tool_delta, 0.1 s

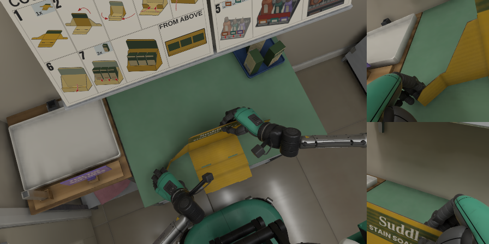R 132 970 245, -53 84 -5, -41 -21 89, 0, tips 16 42 123, 21 53 125, 2 51 123, -12 48 121, -27 49 109. L -34 1105 88, 8 99 11, 78 1 -62, 80, tips 15 0 124, 21 -95 125, 4 -95 125, -12 -95 121, -28 -95 107. Base. Camera 1134, 0 97 26, 100 0 0

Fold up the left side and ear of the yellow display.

R495498507501499501500t499531483i499477488m502490494r501495497l500500500 L513518503501496519499t499499501i500501500m500500500r500500500l500500500 B500500500
